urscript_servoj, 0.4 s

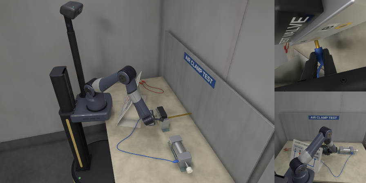R joints 35 63 85 55 67 -74, 491 -95 54, 23 76 -61, 11 -64 -76, 14. Torso joints 592. Base. Camera 329 -1244 1119, 4 82 -58, 100 -6 -3
servoj([0.6075, 1.0916, 1.4908, 0.9571, 1.1743, -1.2922])
rq_move(221)
set_torso([0.592])
set_base([0.000, 0.000, 0.0000])

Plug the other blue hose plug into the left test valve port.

servoj([0.5949, 1.0983, 1.4719, 0.9618, 1.1755, -1.2773])
rq_move(254)
set_base([0.000, 0.000, 0.0002])
